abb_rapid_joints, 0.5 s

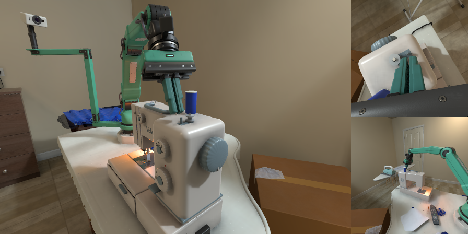R joints -27 32 60 59 0, 579 302 1070, 44 23 -87, 46 -89 0, 3. Camera 930 329 1148, -96 -8 -27, -8 100 0
MoveAbsJ [-27.5,32.0,59.7,58.8,0.4], vmax, fine, tool0;
g_MoveTo 3.2;

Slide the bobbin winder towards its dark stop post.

MoveAbsJ [-27.4,32.1,61.8,56.6,0.2], vmax, fine, tool0;
g_MoveTo 0.2;
